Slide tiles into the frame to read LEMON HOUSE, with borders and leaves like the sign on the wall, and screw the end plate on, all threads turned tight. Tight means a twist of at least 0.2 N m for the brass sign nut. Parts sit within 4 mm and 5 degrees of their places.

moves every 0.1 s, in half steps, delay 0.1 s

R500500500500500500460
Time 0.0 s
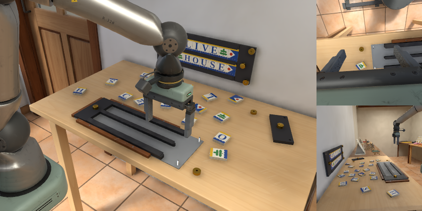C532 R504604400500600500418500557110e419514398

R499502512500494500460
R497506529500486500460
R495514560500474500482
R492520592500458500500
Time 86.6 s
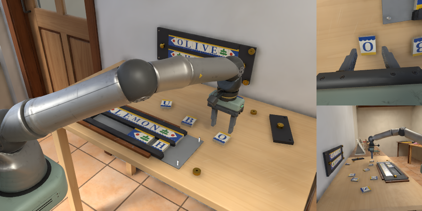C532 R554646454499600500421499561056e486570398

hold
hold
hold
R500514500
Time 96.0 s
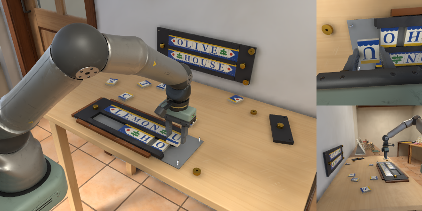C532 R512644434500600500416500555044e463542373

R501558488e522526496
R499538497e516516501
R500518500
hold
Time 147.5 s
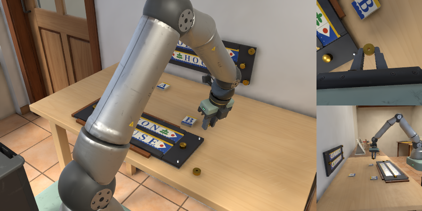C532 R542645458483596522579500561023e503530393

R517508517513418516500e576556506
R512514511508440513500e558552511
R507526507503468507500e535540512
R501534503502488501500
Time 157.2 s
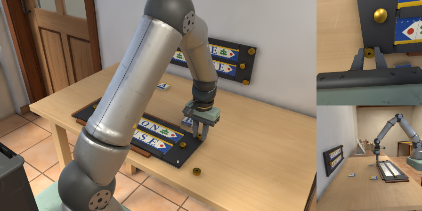C532 R534652450500600500424500565023e504530392

R502504501500612500500
R502504501500610500500
R502504501500612500500
R502504501500612500500
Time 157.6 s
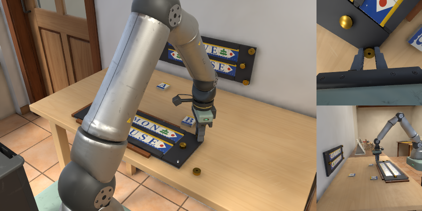C532 R533652450500600500499500600023e497529397

R502504501500612500500e480502518
R502504501500612500500
R502504501500612500500
R502504501500612500500
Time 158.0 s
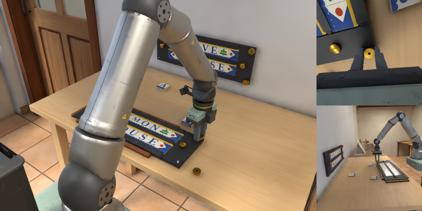C532 R534652450500600500575500566023e492529401

R502504501500612500500
R502504501500612500500
R502504501500612500500
R502504501500604500500
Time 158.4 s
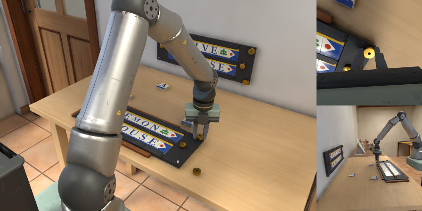C532 R534652450500600500599500487023e485531406

R502504501500590500500
R502504501500562500500
R502504501500528500500
R502504501500508500500
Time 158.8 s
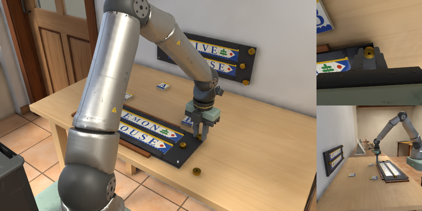C532 R534652450500600500576500435023e480532410

hold
hold
R500502500500486500513
R500502500500468500500
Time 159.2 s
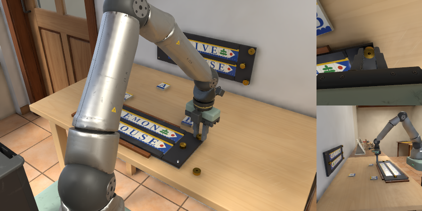C532 R534652450500600500576500435023e480532410

R500502500500436500500
R500500500500406500500
R500498500500394500500
R500498500500392500500
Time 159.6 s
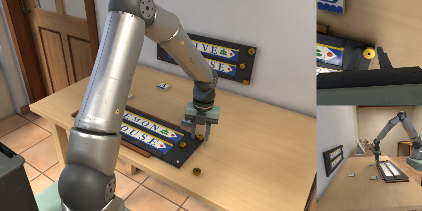C532 R534652450500600500599500486036e483531408

R500500500500392500500
R500502500502394501500
R500500500502394501500
R500498500500392500500
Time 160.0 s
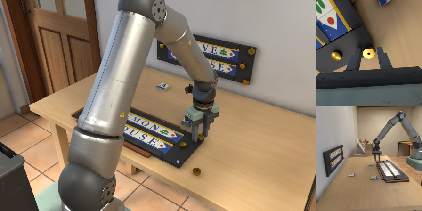C532 R534652450500600500577500564036e489530403

R500500500500392500500
R500500500500392500500
R500500500500392500500
R500500500500392500500
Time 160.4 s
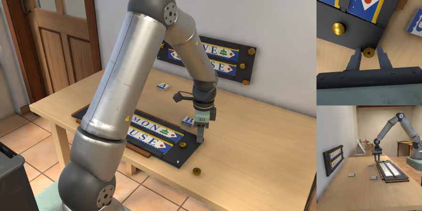C532 R534652450500600500503500600036e495529399

R500502500499392502500
R500500500500392500500
R500500500500394500500e530504477
R498500499500394500500
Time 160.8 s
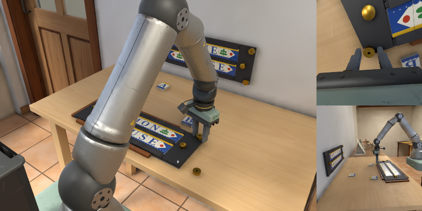C532 R534652450500600500435500576036e501530395

R500500500500392500500
R500500500500392500500
R500500500500392500500
R500502500500392500500
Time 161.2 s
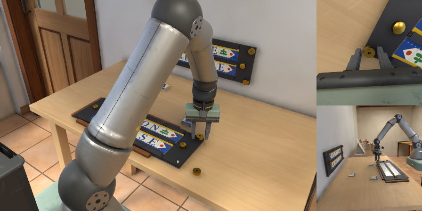C532 R534652450500600500400500493036e507531390

R500500500500394500500
R500500500500392500500
R500500500500392500500
R500500500500392500500e537518475
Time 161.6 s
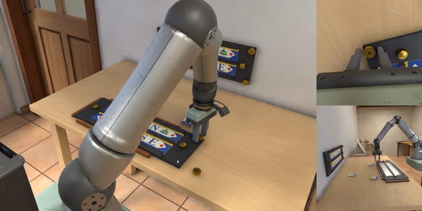C532 R534652450500600500439500421036e514533385

R500500500500392500500
R501500498500392500500
R500502500500392500500
R500502500500396500500
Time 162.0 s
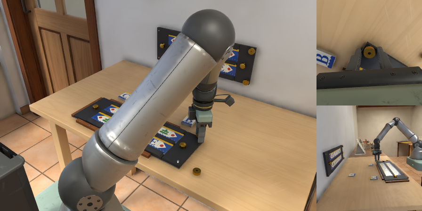C532 R534652450500600500518500402036e521537380

R500500500502408501500
R500500500502422501500
R500500500500454500500
R500500500
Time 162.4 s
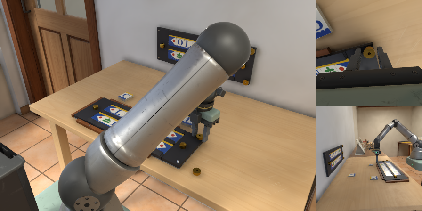C532 R534652450500600500574500433036e528541376

hold
hold
R500500500500514500464
R500500500500532500500
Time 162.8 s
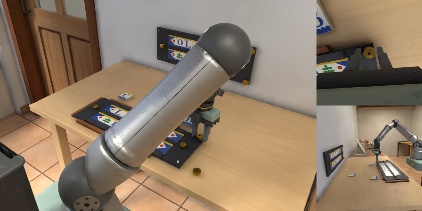C532 R534652450500600500575500433035e528542375

R500500500500564500500
R500500500500596500500
R500500500500608500500e471480521
R500500500500610500500
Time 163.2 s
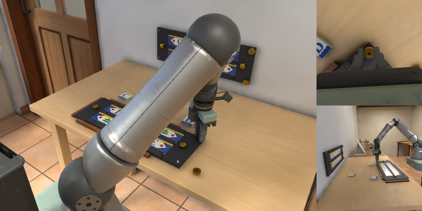C532 R534652450500600500537500407023e524538378

R500500500500610500500
R499500502500610500500
R499500502500610500500
R499500502500610500500
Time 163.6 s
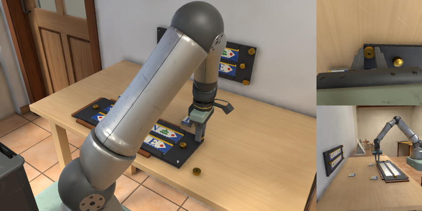C532 R534652450500600500445500417023e516534383

R499500502500612500500
R501500503500610500500
R501500503500610500500
R501500503500610500500
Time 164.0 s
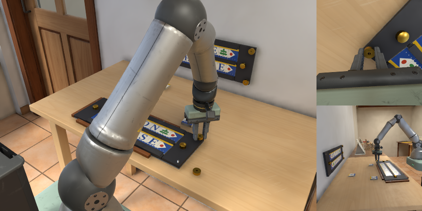C532 R534652450500600500401500488023e509531389

R501500503500610500500
R501500503500610500500
R501500503500610500500e479498517
R502500501500610500500
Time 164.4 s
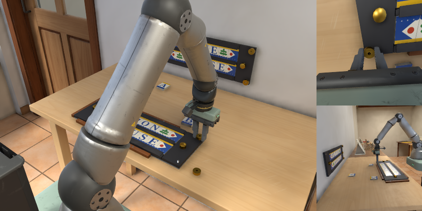C532 R534652450500600500426500567023e502530393

R502500501500610500500
R502500501500612500500
R502500501500612500500
R502500501500610500500
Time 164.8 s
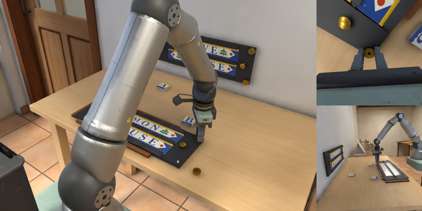C532 R534652450500600500502500600023e497529397

R502500501500610500500
R502500501500610500500
R502500501500610500500
R502500501500610500500
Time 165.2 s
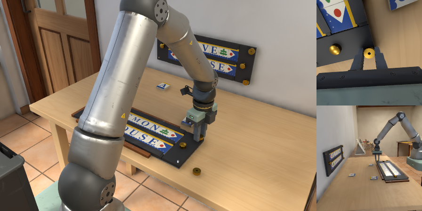C532 R534652450500600500577500564023e490530402

R502500501500610500500
R500500500500610500500
R500500500500610500500e478508518
R500500500500608500500
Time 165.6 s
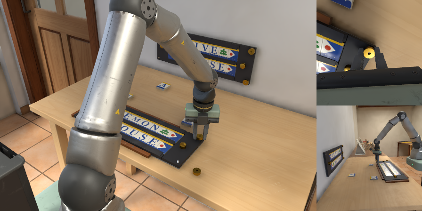C532 R534652450500600500599500483023e484531407

R500502500500596500500
R500502500499578502500e462516534
R500500500500544500500
hold
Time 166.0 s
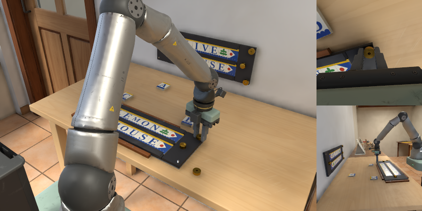C532 R534652450500600500568500426023e477533413

hold
R500500500500486500513e493504507
R500500500500468500500
R500502500500436500500e508498496
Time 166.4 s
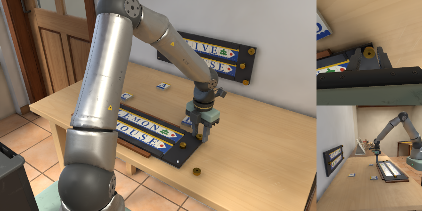C532 R534652450500600500569500427036e476534414

R501500498500406500500
R499500502500394500500
R500500500500392500500
R501500498500392500500
